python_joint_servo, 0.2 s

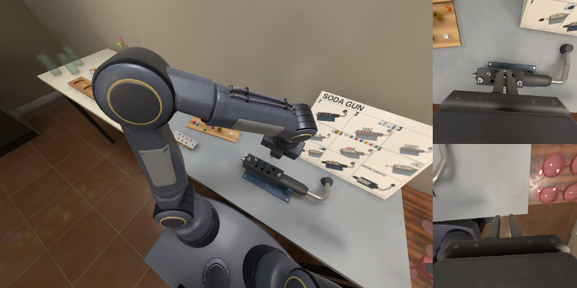R joints -11 -15 -33 108 -28 78 -17, 266 -420 182, 0 0 -100, -1 -100 0, 20. L joints -52 19 -9 107 -28 58 56, 387 9 169, 29 0 -96, 0 -100 -1, 6. Torso joints 496. Base. Head 33 54. Camera 33 38 620, 49 31 -81, 54 -84 0
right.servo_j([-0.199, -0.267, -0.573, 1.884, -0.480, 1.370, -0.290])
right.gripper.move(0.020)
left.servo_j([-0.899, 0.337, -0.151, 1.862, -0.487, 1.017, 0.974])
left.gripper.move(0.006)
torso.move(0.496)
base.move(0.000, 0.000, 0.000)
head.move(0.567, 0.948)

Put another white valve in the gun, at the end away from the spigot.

left.servo_j([-0.959, 0.385, -0.149, 1.878, -0.484, 0.984, 1.055])
left.gripper.move(0.000)
